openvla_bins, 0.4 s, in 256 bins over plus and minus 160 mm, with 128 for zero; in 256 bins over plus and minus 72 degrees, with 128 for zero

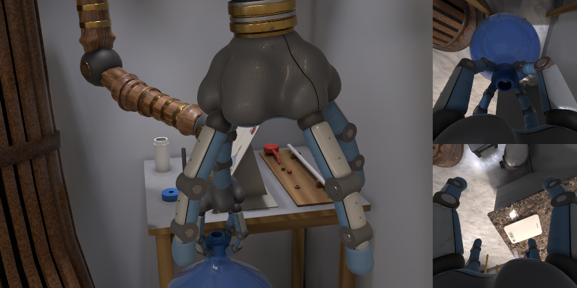R 63 66 485, 12 93 35, 52 25 -82, 195, tips 0 -110 179, 109 0 179, 0 109 179, -109 0 179. L 2 236 1109, 3 95 32, 59 -28 76, 51, tips 0 36 178, 36 -1 178, 0 -35 178, -35 0 178. Base. Camera 605, -3 -95 -32

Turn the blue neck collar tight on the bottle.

128 128 128 128 128 128 255 128 128 128 128 128 128 128 128 128 128 128 128 128 128 128 131 199 152 47 128 128 128 128 128 128 128 128 128 128 128 128 128 128 128
